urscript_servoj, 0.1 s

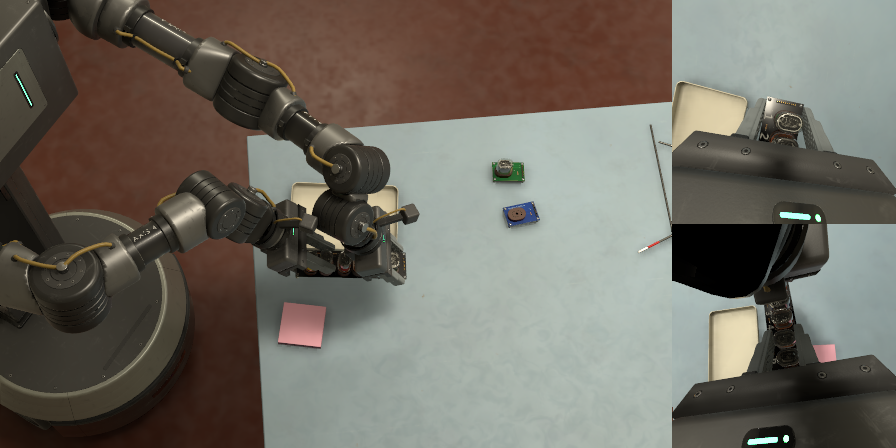R joints 95 -9 -98 68 -56 -22 130, 662 142 151, 57 31 -76, 53 -85 6, 28. L joints 79 4 -43 31 -77 -64 -54, 761 207 111, 37 22 -90, 53 -85 0, 49. Torso joints 736. Camera 1062 -454 1783, -23 36 -90, 86 51 -1
servoj([1.6572, -0.1496, -1.7119, 1.1865, -0.9717, -0.3886, 2.2661]) # right
rq_move(190) # right
servoj([1.3796, 0.0734, -0.7524, 0.5458, -1.3470, -1.1243, -0.9361]) # left
rq_move(141) # left
set_torso([0.736])

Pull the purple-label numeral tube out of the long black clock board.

servoj([1.6277, -0.0891, -1.6638, 1.2122, -0.9224, -0.3504, 2.2688]) # right
rq_move(255) # right
servoj([1.3743, 0.0766, -0.7570, 0.5620, -1.3486, -1.1287, -0.9272]) # left
rq_move(164) # left
